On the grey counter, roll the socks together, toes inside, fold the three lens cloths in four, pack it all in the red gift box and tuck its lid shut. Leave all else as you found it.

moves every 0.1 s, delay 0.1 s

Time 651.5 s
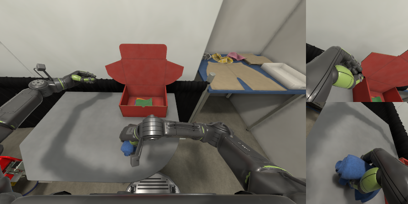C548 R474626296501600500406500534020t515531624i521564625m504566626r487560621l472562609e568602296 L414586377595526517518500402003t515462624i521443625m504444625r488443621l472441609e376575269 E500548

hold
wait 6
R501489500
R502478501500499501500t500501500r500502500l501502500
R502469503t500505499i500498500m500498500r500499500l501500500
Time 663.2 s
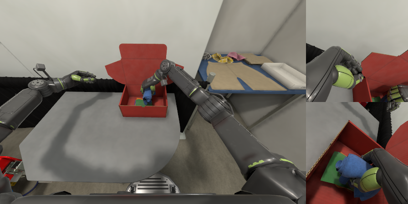C548 R493618370500600500400500507012t516535624i521562625m504563624r487559622l472560609e558578310 L414586377595526517518499402003t515462624i521443625m504444625r488443621l472441609e376575268 E500548

R497513498
R493511498
R493508499
R495506499
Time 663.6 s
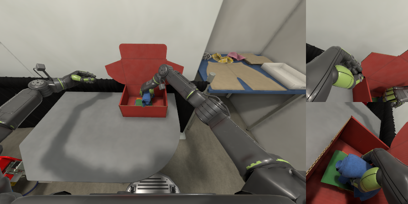C548 R491624370500600500400500507012t516535624i521562625m504563624r487559622l472560609e555581309 L414586377595526517518499402003t515462624i521443625m504444625r488443621l472441609e376575268 E500548

hold
hold
hold
hold
hold
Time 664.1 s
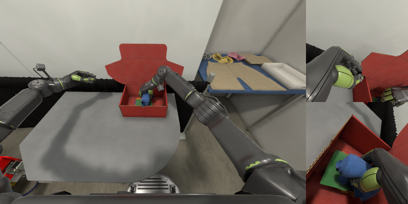C548 R490625370500600500400500507012t516535624i521562625m504563624r487559622l472560609e554581309 L414586377595526517518500402003t515462624i521443625m504444625r488443621l472441609e376575268 E500548

R501499498
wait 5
R500499499
R499501499
R497502498
R497503498
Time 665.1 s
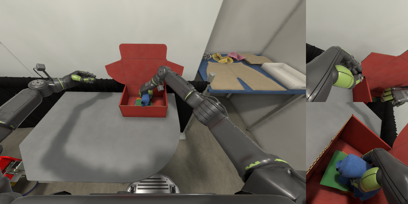C548 R489625370500600500400500507012t516535624i521562625m504563624r487559622l472560609e554581309 L414586377595526517518500402003t515462624i521443625m504444625r488443621l472441609e376575268 E500548

R497503498
R497503498501500500500
R498503499
R498503499
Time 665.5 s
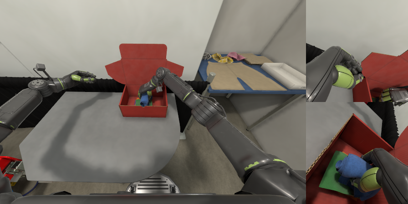C548 R488627370500600500400500507012t516535624i521562625m504563624r487559622l472560609e553582309 L414586377595526517518499402003t515462624i521443625m504444625r488443621l472441609e376575268 E500548

R498504499
R498504499
R498503499
R498503498
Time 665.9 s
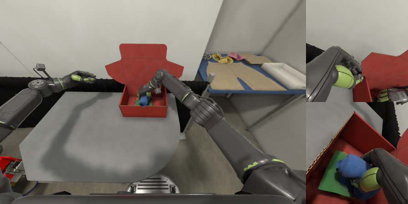C548 R487629370500600500400500507012t516535624i521562625m504563624r487559622l472560609e551582308 L414586377595526517518500402003t515462624i521443625m504444625r488443621l472441609e376575268 E500548

R498504498
R498504499
R499503499
R500502499
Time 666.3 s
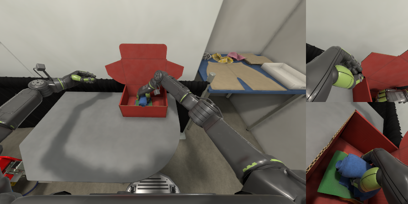C548 R485632370500600500400500507012t516535624i521562625m504563624r487559622l472560609e549583308 L414586377595526517518500402003t515462624i521443625m504444625r488443621l472441609e376575268 E500548

hold
hold
R501499498
hold
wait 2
